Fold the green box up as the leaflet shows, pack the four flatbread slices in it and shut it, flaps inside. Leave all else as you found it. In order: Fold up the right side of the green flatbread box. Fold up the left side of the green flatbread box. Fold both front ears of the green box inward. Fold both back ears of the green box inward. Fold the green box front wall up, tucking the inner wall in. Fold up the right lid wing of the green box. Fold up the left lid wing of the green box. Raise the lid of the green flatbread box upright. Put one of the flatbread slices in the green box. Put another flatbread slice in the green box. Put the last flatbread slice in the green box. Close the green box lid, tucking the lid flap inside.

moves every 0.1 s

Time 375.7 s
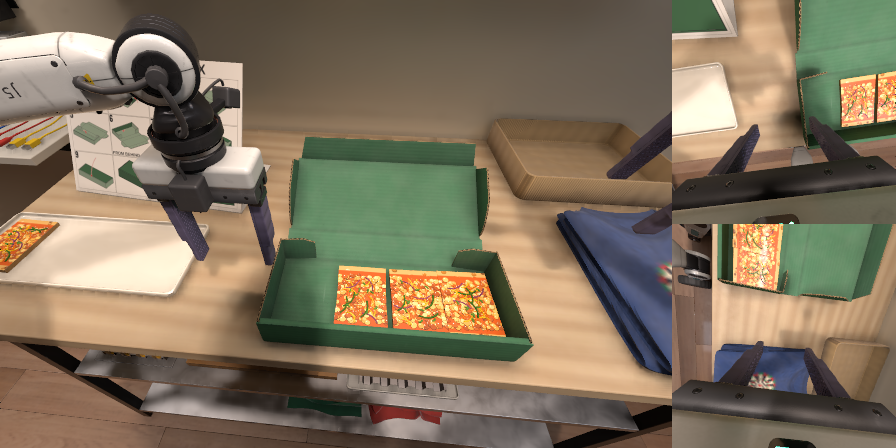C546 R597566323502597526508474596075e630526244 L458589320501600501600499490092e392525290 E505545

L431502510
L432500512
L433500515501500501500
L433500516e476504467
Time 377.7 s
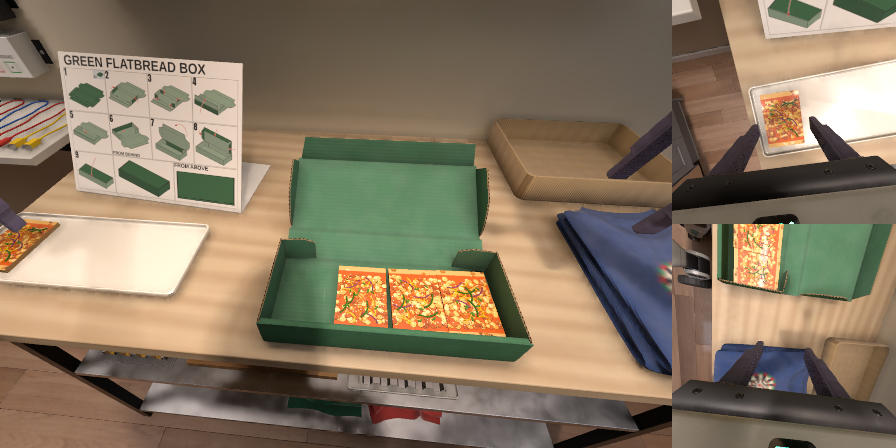C546 R597566323502597526508474596075e630526244 L341599347501600507599500487092e378534277 E505545

hold
hold
L500500501
hold
hold
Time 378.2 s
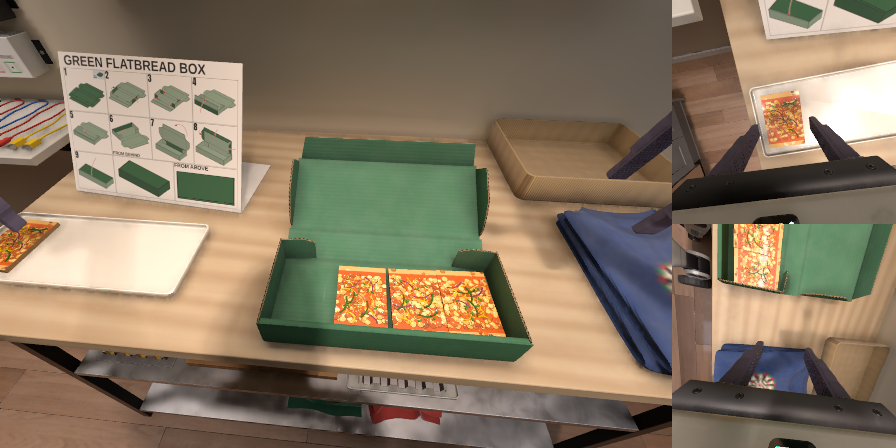C546 R597566323502597526508474596075e630526244 L341599347501600507599500487092e378534277 E505545

hold
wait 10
L499509501500500500497
L499518501500500500497
L499525501
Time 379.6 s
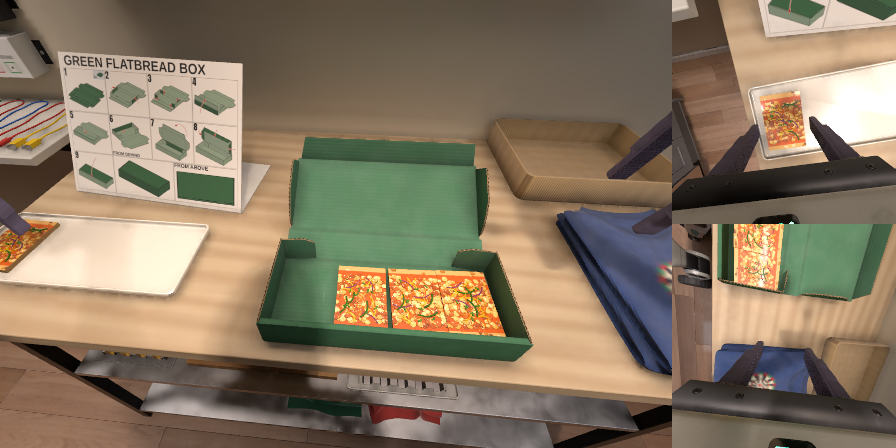C546 R597566323502597526508474596075e630526244 L341603348501600507599500487092e378536278 E505545

L499527501
L500523500
L500517500501501500460
L500509500501500500460
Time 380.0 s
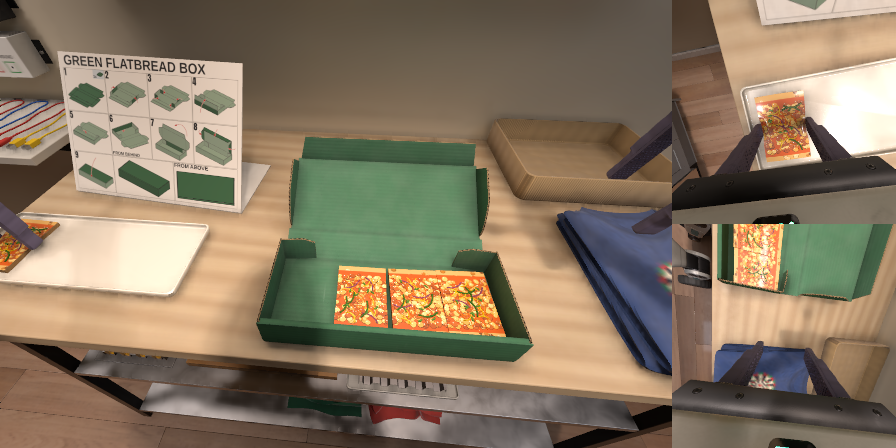C546 R597566323502597526508474596075e630526244 L341613348501600507599500486069e378540278 E505545

L500503500500500500490
L499502500500500500494
hold
hold
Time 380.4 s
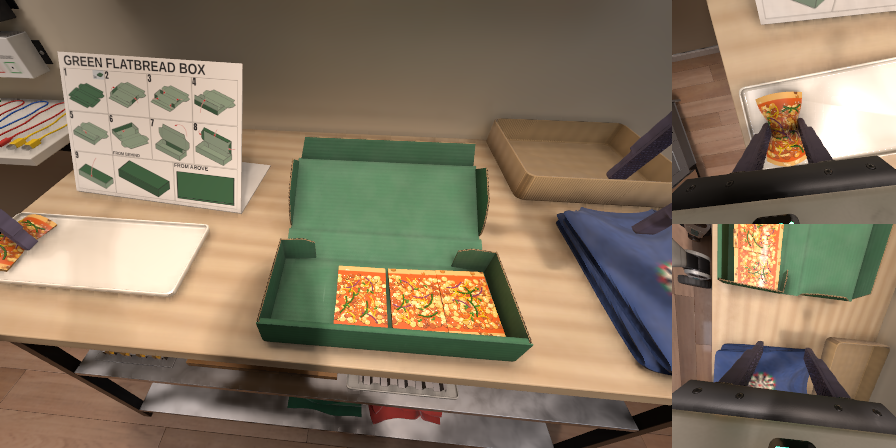C546 R597566323502597526508474596075e630526244 L341613348501600507599500486054e378540278 E505545

hold
hold
hold
hold
L500501500
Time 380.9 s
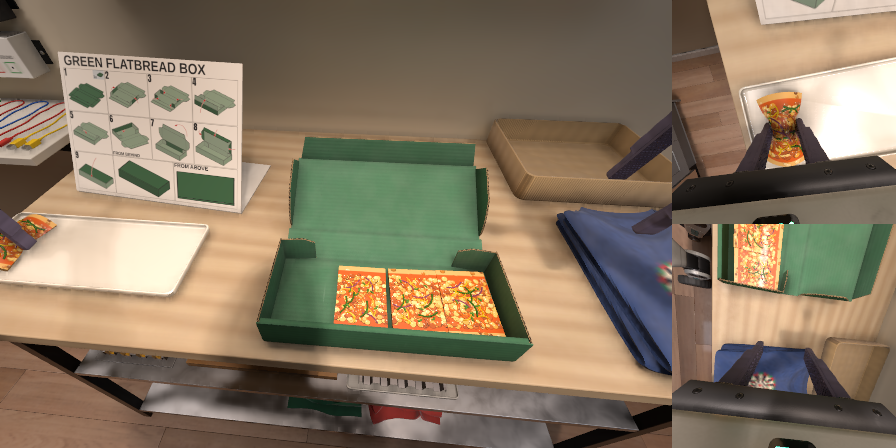C546 R597566323502597526508474596075e630526244 L341613348501600507599500486044e378540278 E505545

L500496500
L500487500
L500467500
L503452499
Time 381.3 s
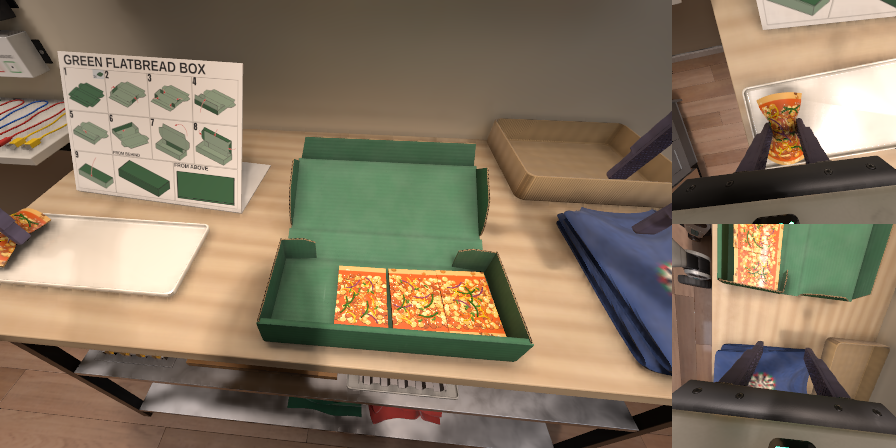C546 R597566323503597526508474596075e630526244 L341606348501600507599500486044e378537277 E505545

L514456497
L526468493
L535477491499499500500
L546486489
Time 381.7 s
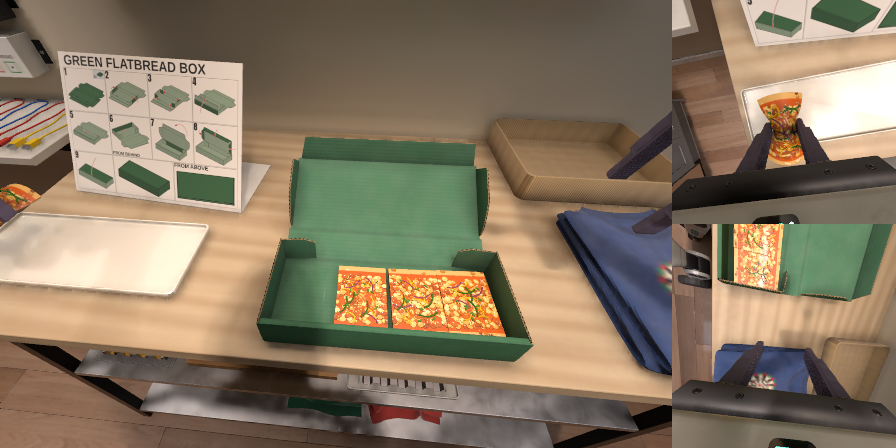C546 R597566323502597526508474596075e630526244 L351591345500600507599501487044e372532269 E505545

L557495487
L563500485
L565501484
L565501484500499499500
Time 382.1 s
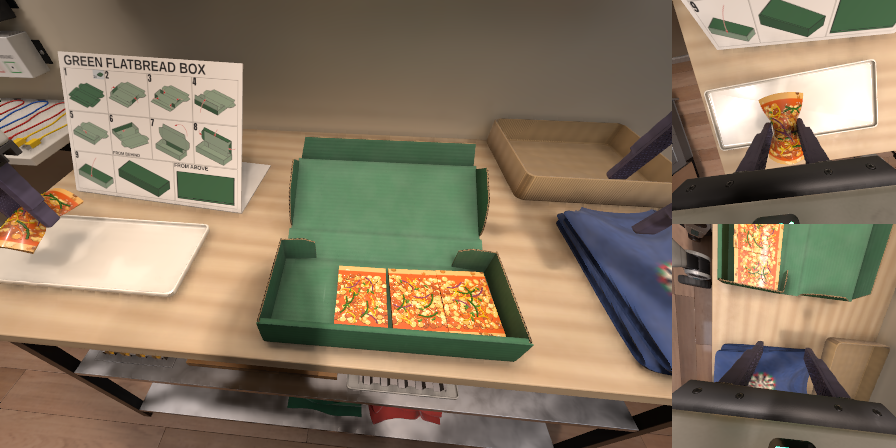C546 R597566323502597526508474596075e630526244 L377590339500600507599501487044e367533260 E505545

L565501485
L566501485
L567501485499500498500e506495512
L566501484
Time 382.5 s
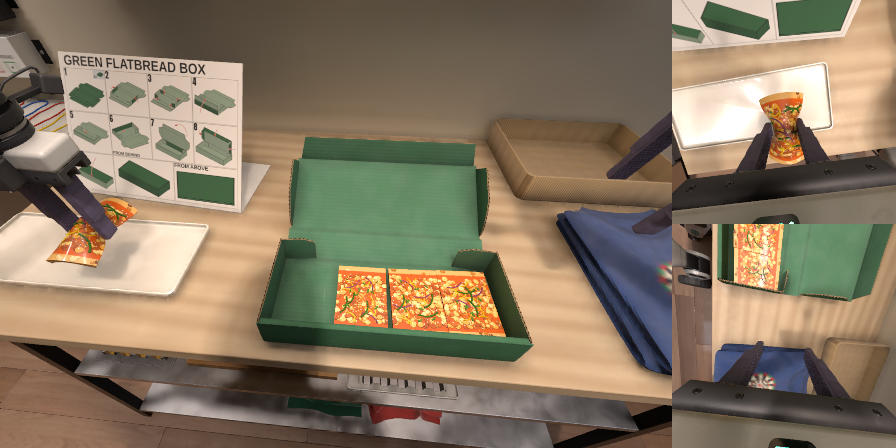C546 R597566323503597526508474596075e630526244 L404590332499600508599502488044e368533262 E505545

L566500485
L565501485499499499500
L565501485
L565501485e523491532
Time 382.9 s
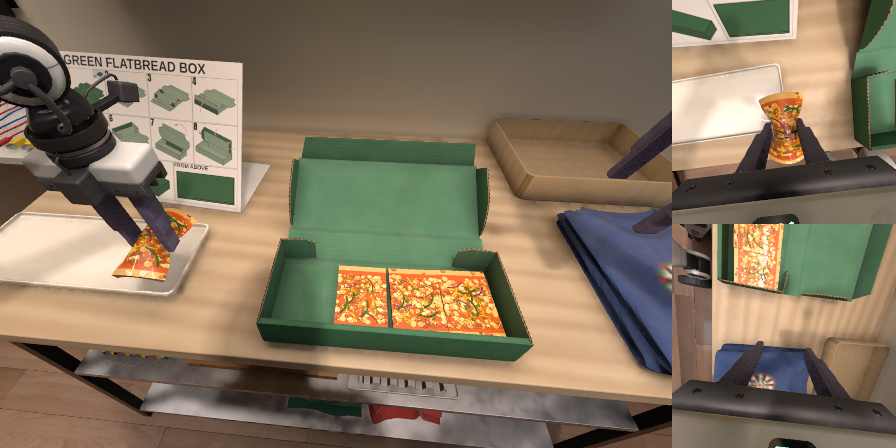C546 R597566323503597526508474596075e630526244 L432590325500600508599501489044e375530273 E505545

L565500486
L565499489
L566500492
L566500495500499499500
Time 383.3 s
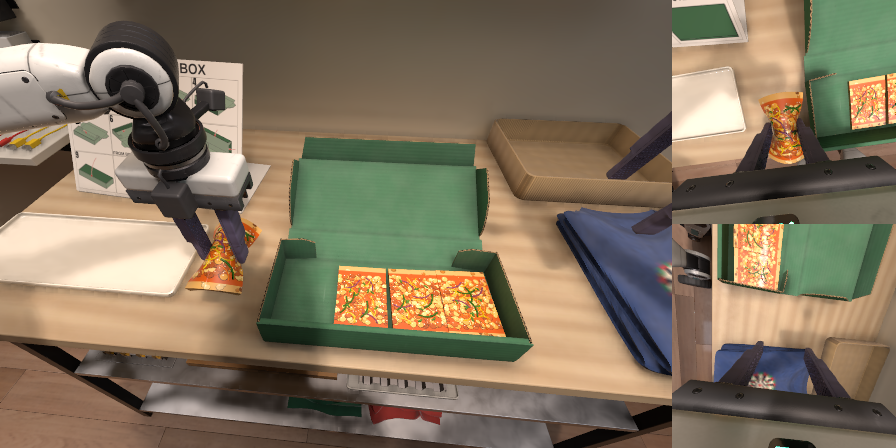C546 R597566323503597526508474596075e630526244 L461590320500600507599501489044e391527289 E505545

L564501496e550492531
L557505497
L547509498500500499500
L527508499
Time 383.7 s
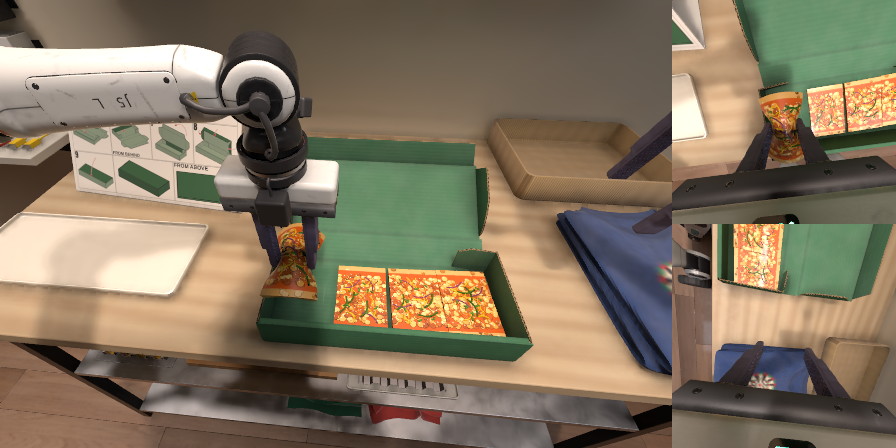C546 R597566323503597526508474596075e630526244 L486592319500600507600501491044e412525301 E505545

hold
hold
L499500501
hold
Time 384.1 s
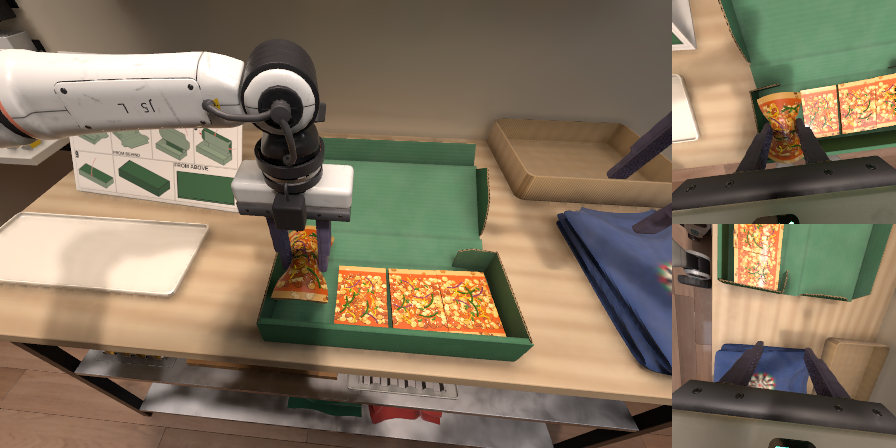C546 R597566323502597526508474596075e630526244 L488593319500600507600500490044e414526301 E505545

hold
hold
L500513499
L500527499
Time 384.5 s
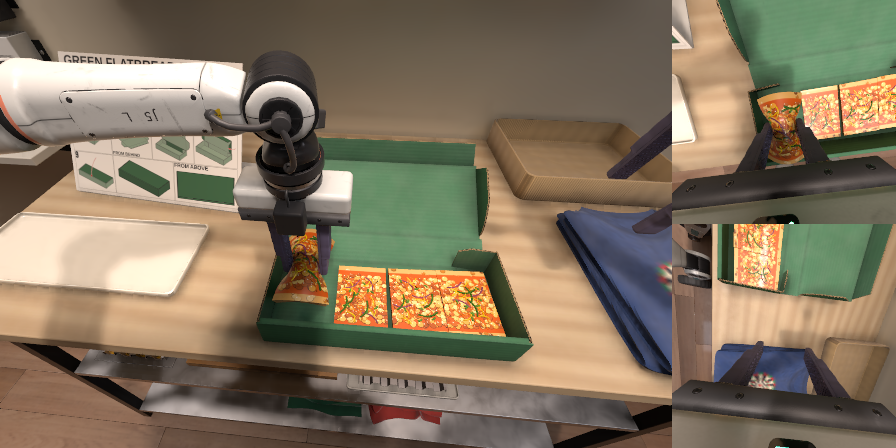C546 R597566323502597526508474596075e630526244 L488597318500600507600500490044e413527302 E505545

L499536499
L500537500
L500532500
L500524500500500500540
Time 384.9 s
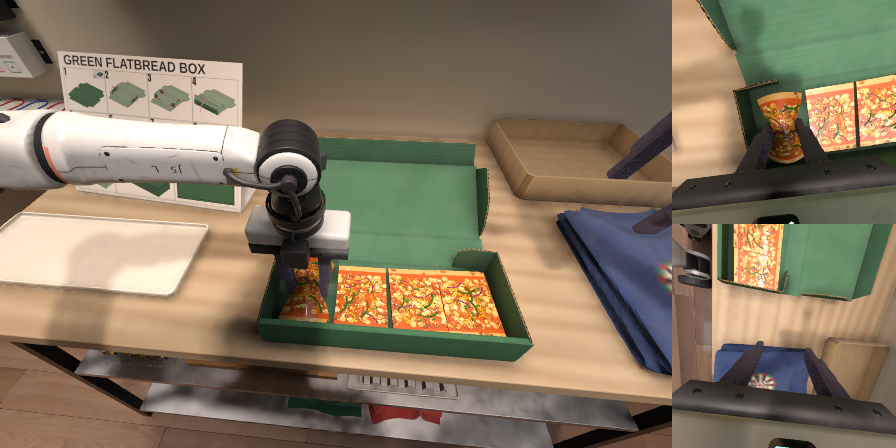C546 R597566323502597526508474596075e630526244 L488611318500600507600500490044e414534302 E505545

L500513500
hold
hold
hold
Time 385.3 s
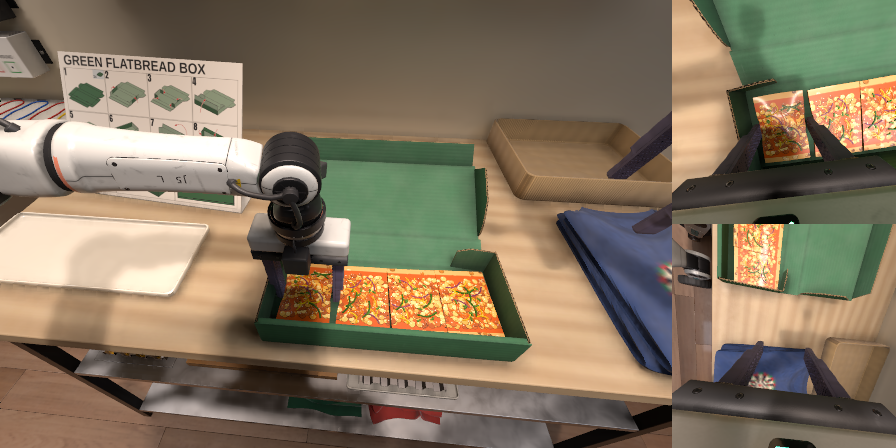C546 R597566323502597526508474596075e630526244 L488613318500600507600500490083e414536303 E505545

hold
L500498500
L500490500
L500480500
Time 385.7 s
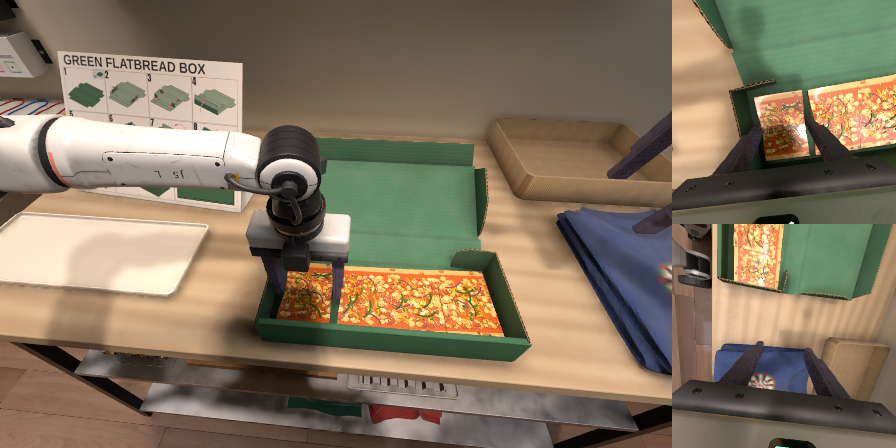C546 R597566323502597526508474596075e630526244 L488610318500600507600500490084e414535302 E505545

L500472500
L500467500e498481498
L500465500e500480498
L500467499500503500540e501483498
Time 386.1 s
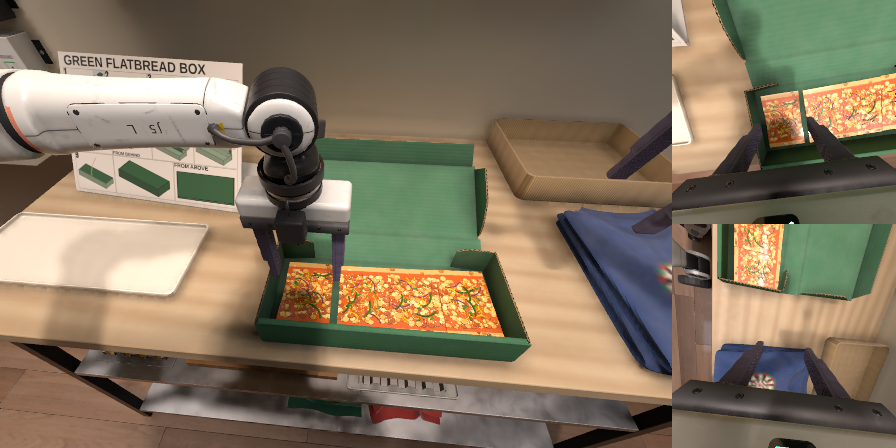C546 R597566323502597526508474596075e630526244 L488596318501600507599500490084e413528302 E505545

L501478495501521502540e499488498
R498501503 L501490491502541503540
R485501516499500501500 L502496488502550504540
R470502531497501501500 L502497487502552505530
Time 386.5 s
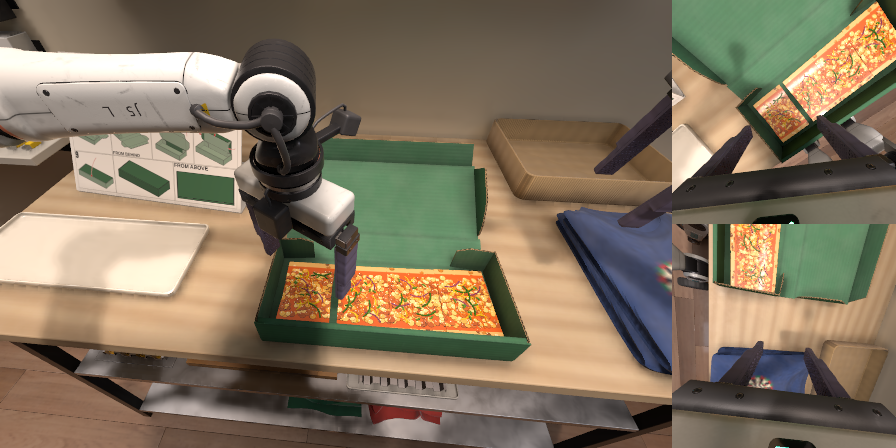C546 R592566328501597525509475597075e629525248 L488591314501600510576506435128e413525301 E505545

R460504541496501500500e470487549 L503497486502552505500
R457505544497500500500e464486549 L503496485503551506500
R457504545498500500500e459492548 L503495483503551506500
R458504545498500500500e454494545 L503495483502551507500
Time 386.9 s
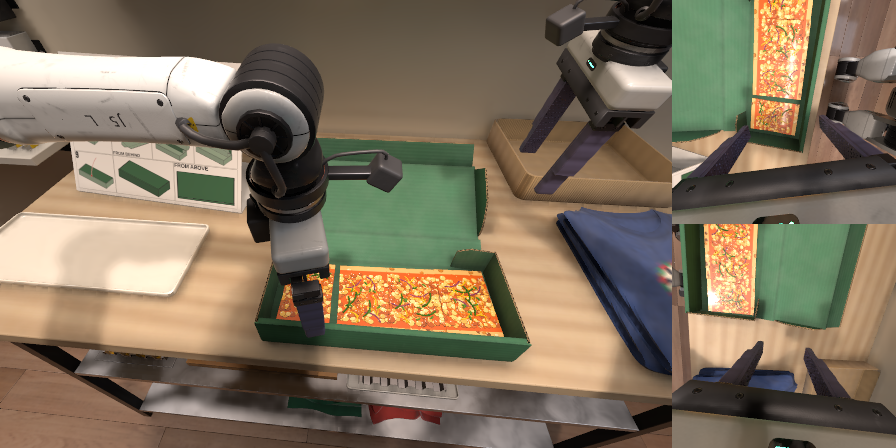C546 R574568347501598519509481598075e613520269 L490589307501599514508514401128e414524301 E505545

R457504545498500500500 L503495484502551507500
R458504544498500500500 L503495484502550507500
R463503538499500500500 L502497485502544506500
R470503533499500500500 L502499488502537506500
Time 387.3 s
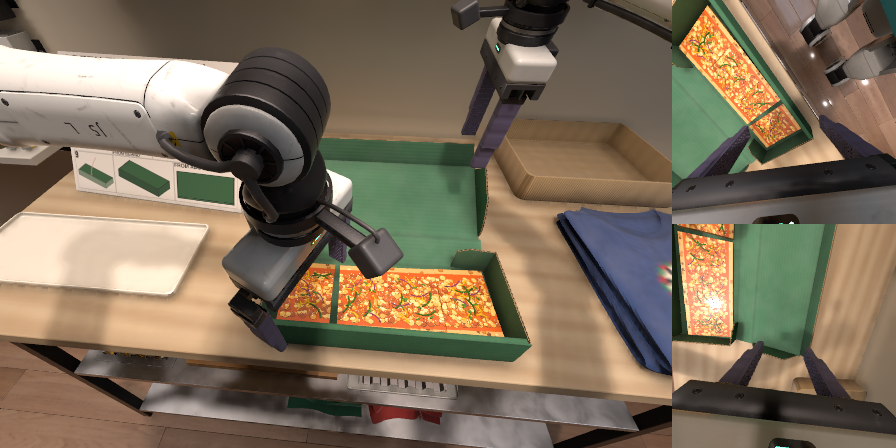C546 R559569363501599515509485599075e589519286 L491588301502599516447515417128e415523302 E505545

R474502529 L502499489502534506500
R483502519500500500500 L502503489502539507500e505497501
L502508489502546508500
L502512493503550509500
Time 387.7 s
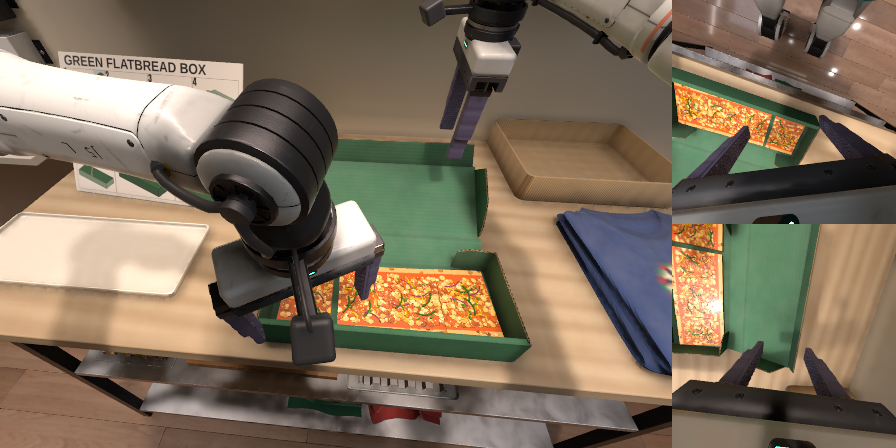C546 R551571371501599513509487599075e572520292 L492590296502598519404507472128e417523302 E505545

L501515497503548510500
L500511499502531507500
L500504500501512502500
L500501500500502500500
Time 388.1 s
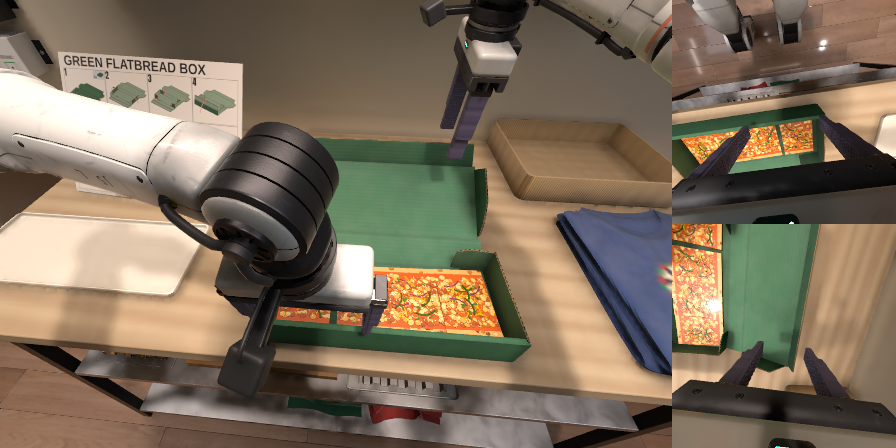C546 R552570371501599514509486599075e573520291 L492594296502598521400500510128e418525303 E505545

L500500500
hold
hold
hold
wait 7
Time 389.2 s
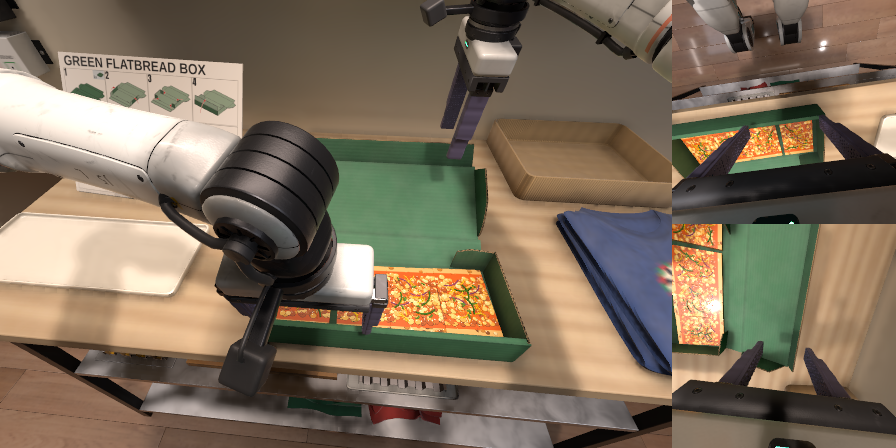C546 R552570371501599514509486599075e573519291 L492594296502598521400500509128e418525303 E505545

hold
hold
hold
hold
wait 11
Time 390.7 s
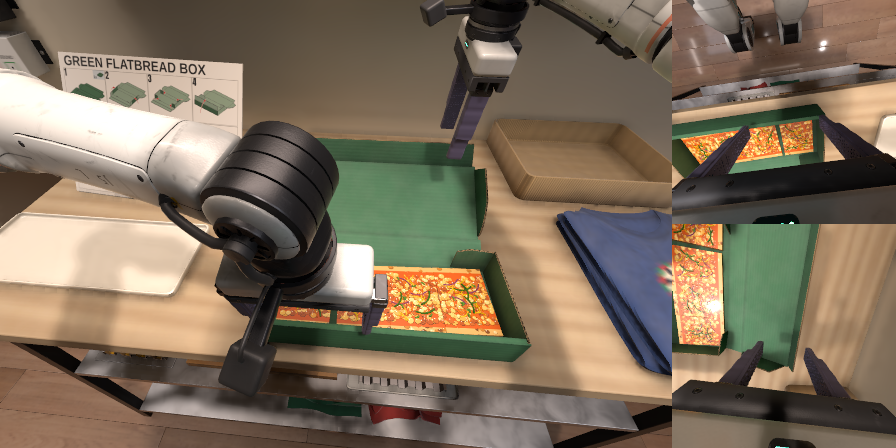C546 R552570371501599514509486599075e573519291 L492594296502598521400500509128e418525303 E505545

hold
hold
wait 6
R500497483499500500495
R500495465
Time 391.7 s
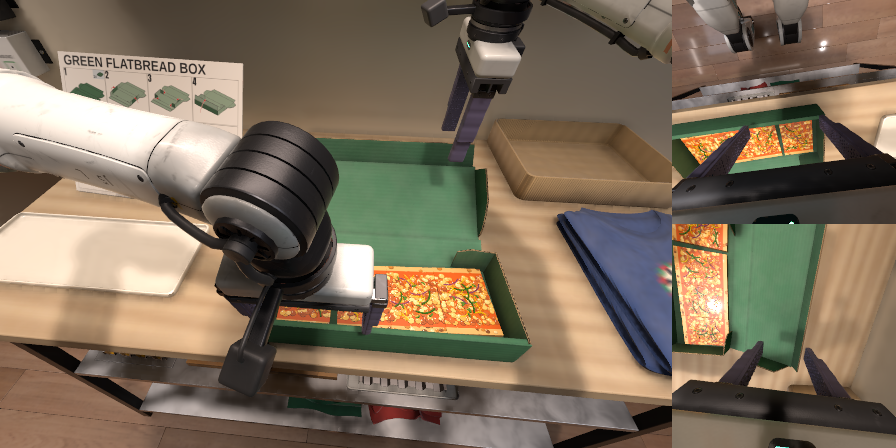C546 R552570366501599513509487599075e577519290 L492594296502598521400500509128e418525303 E505545

R501494453498500500500
R500495447497500501500
R499501444496500501500
R501509443496500501500
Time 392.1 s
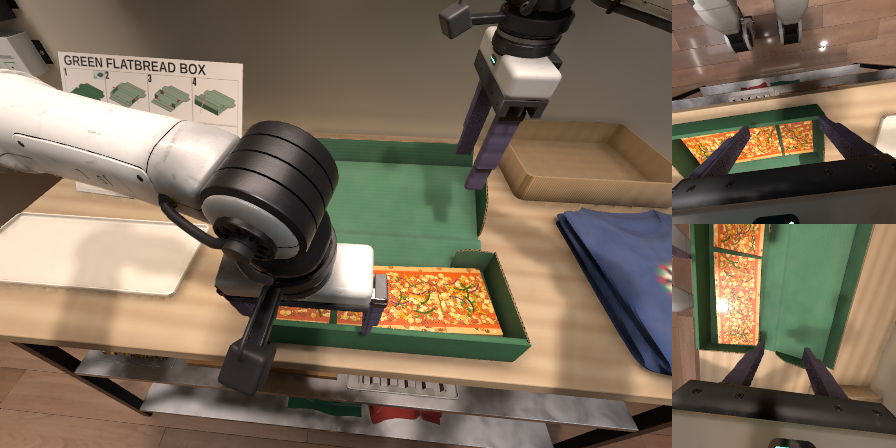C546 R551569343501599511509489599070e597518282 L492594296502598521400500509128e418526303 E505545

R503520446496500501500 L499506500
R503529450495500501500 L497515500
R503536455495500500500 L497519500500499500500
R503541459496500500500 L499517500
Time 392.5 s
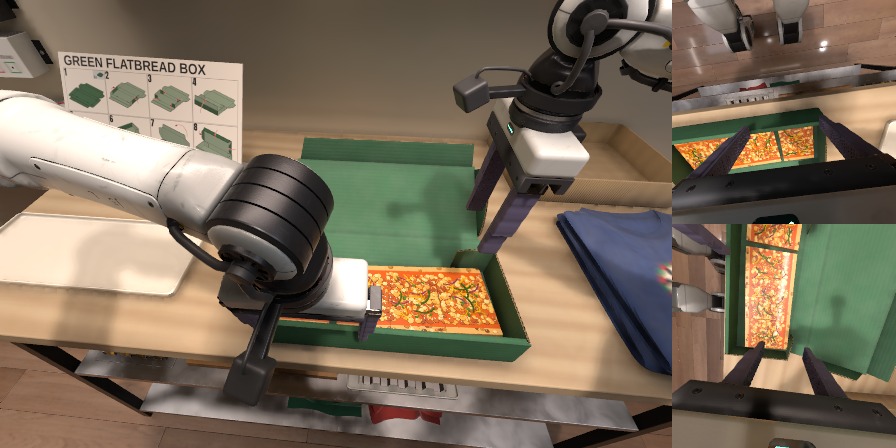C546 R553582323501600507509493599070e610524274 L491599296502598521400500509128e418529303 E505545

R503546466496500501500 L500512499
R503551475496500501500e513520490 L500509499
R501551486496499501500e506520496
R500547495496499500500e501519501
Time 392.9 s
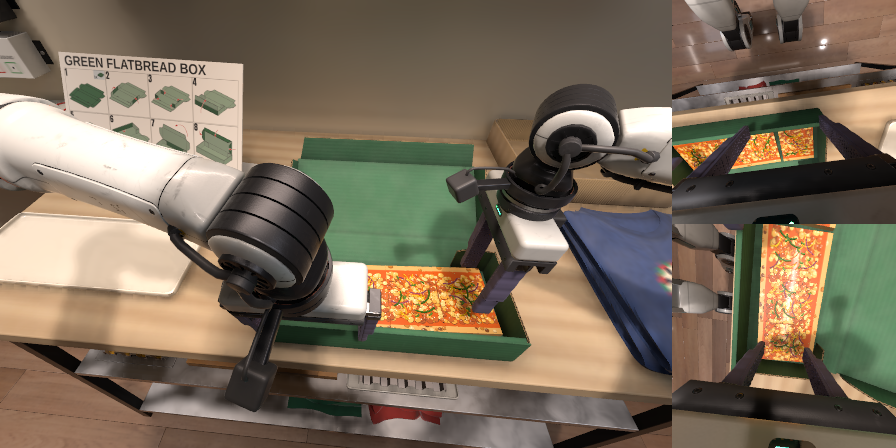C545 R553603314500600502509498600070e615533270 L491599296502597522400500508128e418529304 E505545

R500536500
R500523501
R499511501
R497504501
